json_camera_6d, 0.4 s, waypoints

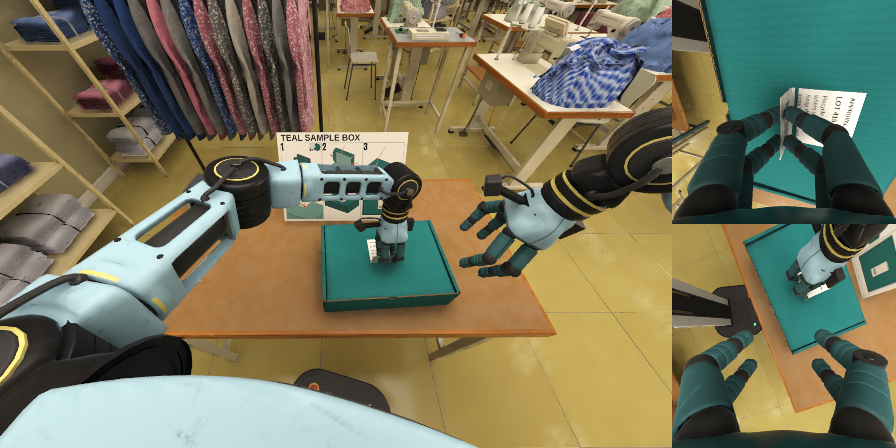R 246 40 394, -29 51 81, 34 -74 58, 63, tips 18 -40 131, 19 40 131, -19 41 131, -19 -40 131. L 136 88 599, 2 79 62, -7 -61 79, 0, tips 18 7 131, 19 -6 130, -19 -6 131, -19 7 130. Base. Head 14 52. Camera 644, 0 -62 -79
{"right": {"position": [0.246, 0.040, 0.394], "rotation": [-0.895, -0.443, -0.046, 0.336, -0.739, 0.584], "gripper": 0.063, "thumb": [0.018, -0.040, 0.131], "index": [0.019, 0.040, 0.131], "middle": [-0.019, 0.041, 0.131], "ring": [-0.019, -0.040, 0.131]}, "left": {"position": [0.136, 0.088, 0.599], "rotation": [-0.998, 0.056, -0.039, -0.065, -0.613, 0.787], "gripper": 0.000, "thumb": [0.018, 0.007, 0.131], "index": [0.019, -0.006, 0.130], "middle": [-0.019, -0.006, 0.131], "ring": [-0.019, 0.007, 0.130]}, "base": [0.000, 0.000, 0.000], "head": [0.251, 0.902]}

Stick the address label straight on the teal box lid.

{"right": {"position": [0.247, 0.040, 0.394], "rotation": [-0.895, -0.443, -0.046, 0.336, -0.739, 0.584], "gripper": 0.064, "thumb": [0.018, -0.040, 0.131], "index": [0.019, 0.040, 0.131], "middle": [-0.019, 0.041, 0.131], "ring": [-0.019, -0.040, 0.131]}, "left": {"position": [0.136, 0.091, 0.601], "rotation": [-0.998, 0.053, -0.043, -0.066, -0.599, 0.798], "gripper": 0.000, "thumb": [0.020, 0.005, 0.128], "index": [0.019, -0.007, 0.131], "middle": [-0.019, -0.006, 0.128], "ring": [-0.019, 0.004, 0.129]}, "base": [0.000, 0.000, -0.001], "head": [0.251, 0.902]}
